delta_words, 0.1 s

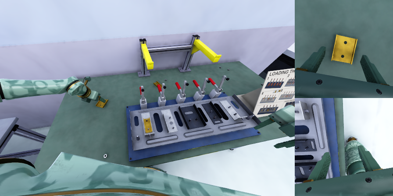R 454 376 115, 1 100 -1, 36 -1 -93, 62. L -334 531 402, 9 94 33, 96 0 -28, 78. Base. Head 10 52. Camera 590, 0 79 62, 100 0 0

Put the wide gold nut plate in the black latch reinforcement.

R right 0 L right 3 down 19 away 2 tipaway 0
